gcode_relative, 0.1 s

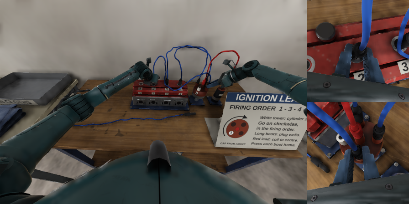R 650 -336 172, 38 53 -76, 82 -58 0, 16. L 674 24 172, 61 -25 -75, -40 -91 -2, 20. Base. Head 2 47. Camera 107 3 572, 69 3 -72, 4 -100 0

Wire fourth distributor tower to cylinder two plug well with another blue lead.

T1 G91 G1 X0.1 Y0.1 Z4.0 A0.0 B0.0 C0.0 S0.3
T2 G91 G1 X0.1 Y-0.1 Z4.8 A0.0 B0.0 C0.0 S0.4
